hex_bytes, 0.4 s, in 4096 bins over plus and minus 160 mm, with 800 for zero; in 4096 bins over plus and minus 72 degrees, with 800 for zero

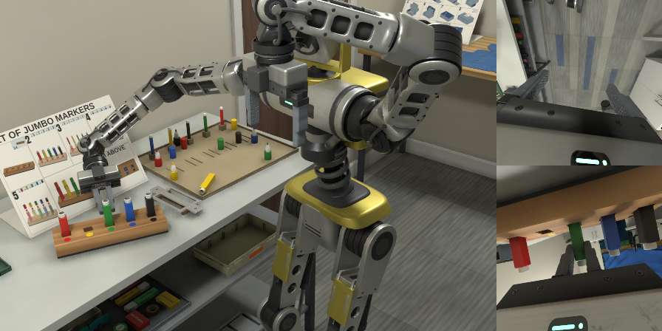R -418 844 1366, 31 49 -81, 93 0 36, 20. L 29 419 918, 0 100 0, 61 0 -79, 110. Base. Camera 935, -2 47 88, 100 4 0

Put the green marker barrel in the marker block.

853804822800800800FF7800800800800800800000800800800
